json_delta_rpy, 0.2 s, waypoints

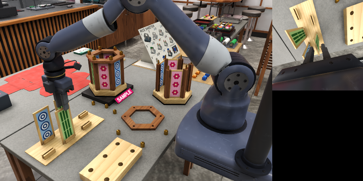R 585 243 179, 0 -1 -100, -100 1 0, 28. Base. Camera -20 666 628, 47 -73 -49, -84 -54 -1

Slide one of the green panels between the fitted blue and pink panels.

{"arm": {"position": {"x": 0.4, "y": 0.3, "z": -17.8}}}
